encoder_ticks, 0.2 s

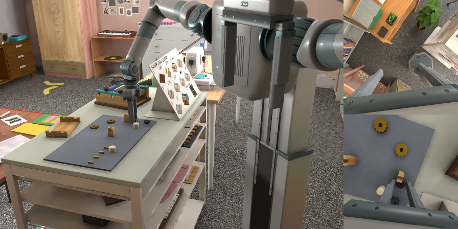R joints 32 99 -85 114 -108 39 60, 254 -614 26, 0 0 -100, -59 -81 0, 40. L joints 120 76 -82 123 -61 116 -125, 384 418 496, 0 0 -100, 0 -100 0, 128. Torso joints 855. Base. Camera 780 899 698, -41 -83 -38, -89 45 -2
2411,3177,1081,3345,818,2493,2730,40,3411,2908,1121,3450,1352,3363,626,128,855,0,0,2048

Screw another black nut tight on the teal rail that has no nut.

2410,3176,1080,3344,819,2492,2729,0,3411,2907,1121,3450,1352,3363,626,128,855,0,0,2048
